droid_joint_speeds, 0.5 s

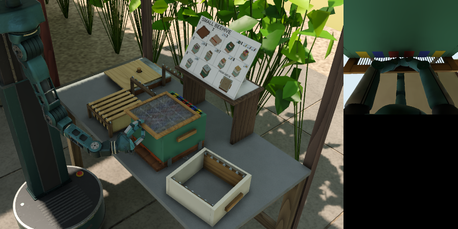R joints -14 10 69 105 -44 -160, 478 306 200, 0 91 42, -87 -21 44, 4, tips 0 -6 151, 5 3 150, -17 10 154. Torso joints 651. Base. Camera 1654 -536 1360, -60 52 -61, 65 76 1

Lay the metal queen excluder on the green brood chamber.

[0.00, 0.00, 0.01, 0.00, 0.00, 0.01, 0.82, 0.000, -0.052, 0.022, 0.057, 0.034, 0.033, -0.053, 0.031, 0.033, 0.000, 0.000, 0.000, 0.000]
